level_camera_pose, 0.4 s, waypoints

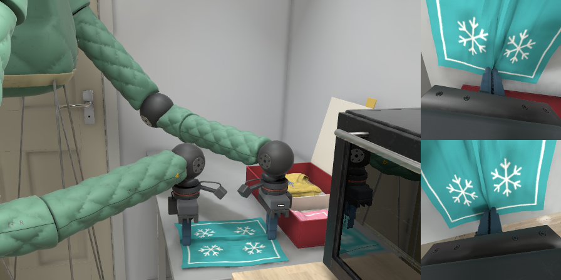R -54 492 850, -1 100 0, 15 0 -99, 2. L 166 492 884, 0 100 0, -16 0 99, 2. Base. Camera 506, 0 26 97, 100 -1 0
R487623462499600500515500401002 L541623471500600500484500599002 B500500500

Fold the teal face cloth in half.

R486622462500600500515500401003 L541622471500600500484500599003
